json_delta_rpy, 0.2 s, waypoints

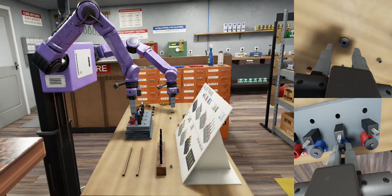R 411 -81 139, 0 0 -100, 9 -100 0, 13. L 598 258 70, 0 0 -100, 26 -97 0, 43. Base. Camera 663 -1134 474, -16 96 -25, 99 15 -5

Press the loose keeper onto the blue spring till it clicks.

{"right": {"position": {"x": 0.0, "y": 0.0, "z": -2.0}, "rotation": {"roll": 0.3, "pitch": 0.1, "yaw": 0.4}}, "left": {"position": {"x": 2.3, "y": -1.7, "z": -6.0}, "rotation": {"roll": 0.1, "pitch": 0.1, "yaw": 0.3}}}
